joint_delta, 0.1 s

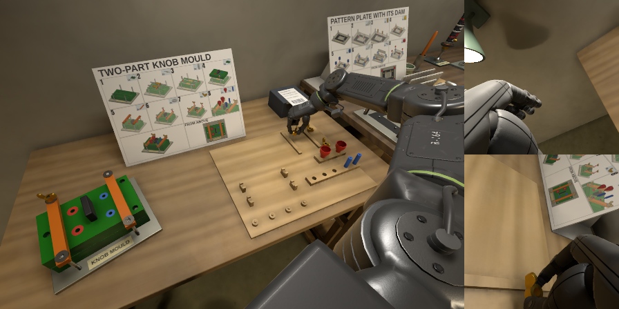R joints 90 83 -112 59 140 -62 -83, 440 -585 49, -1 -1 -100, 75 66 -1, 5, tips 13 27 104, 13 50 106, 6 38 54, -8 34 49, -18 34 44. L joints -7 118 26 109 103 -64 33, 477 341 345, 0 0 -100, -100 0 0, 81, tips 13 10 103, 18 -89 104, 3 -90 105, -11 -90 102, -24 -88 86. Torso joints 663. Base. Head -38 46. Camera 116 -52 535, 55 -43 -72, -62 -78 0

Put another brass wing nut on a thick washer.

R549536527684373562691495t501509497i501491497m500500500r499501499l500500500 L499500500499500501500500 B500500500
